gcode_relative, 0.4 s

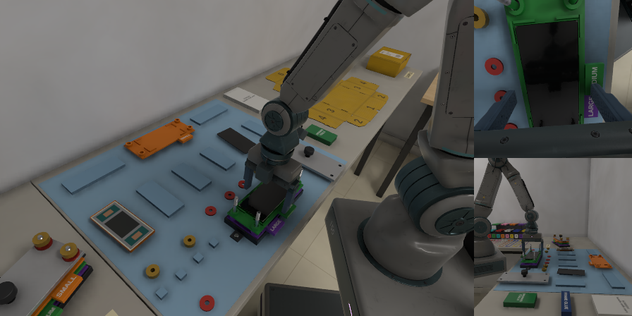R 334 -110 53, 0 0 -100, -82 57 0, 100. Base. Camera 412 360 543, 0 -77 -63, -99 -7 9

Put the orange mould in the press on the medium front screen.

G91 G1 X29.1 Y-21.4 Z19.4
